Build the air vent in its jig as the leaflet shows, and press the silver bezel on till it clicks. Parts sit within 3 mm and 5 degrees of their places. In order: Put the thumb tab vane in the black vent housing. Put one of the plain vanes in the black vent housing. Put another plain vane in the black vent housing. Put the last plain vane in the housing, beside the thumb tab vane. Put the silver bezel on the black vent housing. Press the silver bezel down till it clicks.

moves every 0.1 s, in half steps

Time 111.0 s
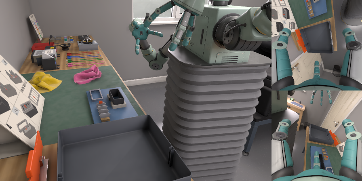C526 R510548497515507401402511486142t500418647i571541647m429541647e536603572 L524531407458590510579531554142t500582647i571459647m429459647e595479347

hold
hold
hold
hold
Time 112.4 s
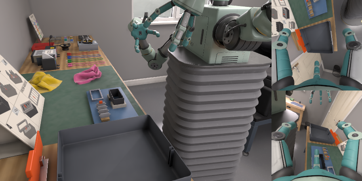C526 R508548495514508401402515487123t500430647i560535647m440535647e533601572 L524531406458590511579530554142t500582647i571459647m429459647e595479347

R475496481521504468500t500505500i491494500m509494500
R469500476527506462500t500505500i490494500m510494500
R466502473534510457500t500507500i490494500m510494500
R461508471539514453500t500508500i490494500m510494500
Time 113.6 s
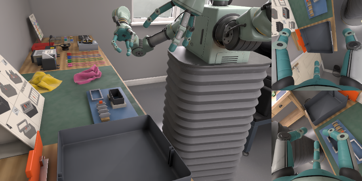C526 R486561479512558419441570541042t500464647i522513647m478513647e505577567 L524531405458590511579530554142t500582647i571459647m429459647e595479347

R445556455544538462500t500513500i495497500m505497500
R444558457544540467500t500513500e456466443
R446560457544542469500t500505498i491495497m509495497
R446562457543544471500t500517491i476486485m524486485
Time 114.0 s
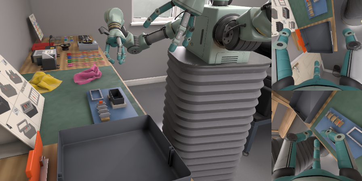C526 R477571472510574433467566568024t500478646i516509647m484509647e498571558 L524531405458590511579530554142t500582647i571459647m429459647e595480347

R448564458543546471500t500505498i494496497m506496497
R451566459542548474500t500513496i489493493m511493493
R454566462541550478500t500493505i510508506m490508506
R457564466542552480500t500494504
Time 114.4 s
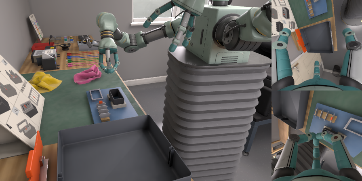C526 R468582465508586450497550587002t500488643i507503642m493503642e493567548 L523531405458590511579530554142t500582647i571459647m429459647e595480347

R460562467541554483500e473458437
R465562469541554484500e474450439
R469560475541554489500e476448439
R474558479539554491500e479450437
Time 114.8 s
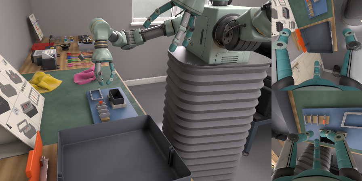C526 R462593460505595470528528592021t500481646i516509647m484509647e488560538 L524531405458590511579530554142t500582647i571459647m429459647e596479347

R477554482539554496500e483452436
R483550487535550497500e488462439
R489546491532546500500e493474441
R494542496526538502500e497482453
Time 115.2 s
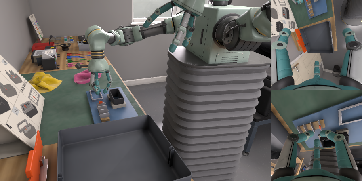C526 R459602458502599489554508584021t500481646i516510647m484510647e486553528 L524531405458590511579530554142t500582647i571459647m429459647e595479347

R499538498520530502500e498486461
R503532501515522501500
R503526501509514501500
R503518501
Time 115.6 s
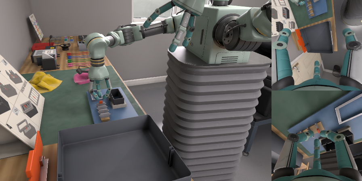C526 R458608458500600499566500576021t500481646i516510647m484510647e486552523 L524531405458590511579530554142t500582647i571459647m429459647e595479347

R503512501503504501500
hold
hold
hold
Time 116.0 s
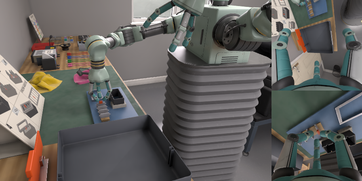C526 R458610458500600500567500574021t500481646i516510647m484510647e486553522 L524531405458590511579530554142t500582647i571459647m429459647e595479347

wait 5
R501496504
R504494505
hold
hold
hold
hold
R501500504
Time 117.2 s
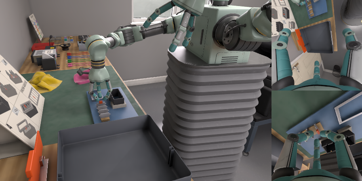C526 R458610458500600500567500574021t500481646i516510647m484510647e486552523 L524531405458590511579530554142t500582647i571459647m429459647e595479347

R502504506
R502512508500498500500
R504516507t500504500i496498500m504498500
R504520505t500505500i496497500m504497500
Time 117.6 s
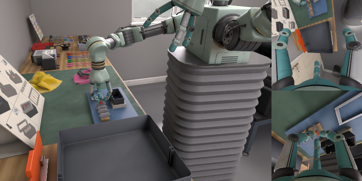C526 R458612459500600500566500575018t500483647i514509647m486509647e486553523 L524531405458590511579530554142t500582647i571459647m429459647e595479347

R503520503t500505500i495497500m505497500
R503516501t500505500i495497500m505497500
R503512501t500505500i495497500m505497500
Rt500499500i499500500m505497500
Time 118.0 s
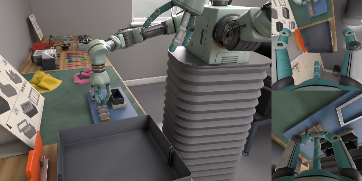C526 R459615459500600500566500575008t500489647i511507648m490505647e487555523 L524531405458590511579530554142t500582647i571459647m429459647e595479347

Rt500502499i496498498m503498498
Rt500506497i490494494m507497495
Rt500510495i485491491m511495492
Rt500507497i488493493m509497495
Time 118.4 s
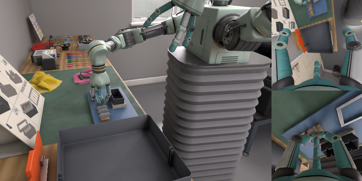C526 R459615459500600500566500575005t500490646i511506647m492503645e487556523 L524531405458590511579530554142t500582647i571459647m429459647e595479347

Ri488493493
R503494501i487492493
R503488503m508499497
R501476504t500506497i487491492
R501462504m509500496
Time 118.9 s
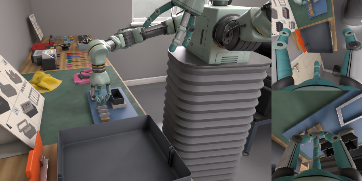C526 R459615459500600500566500575004t500491646i511506647m493503645e487555523 L524531405458590511579530554142t500582647i571459647m429459647e595479347

R501452502
R503444501t500507496i486490491
R504442505m510500496
R504442511
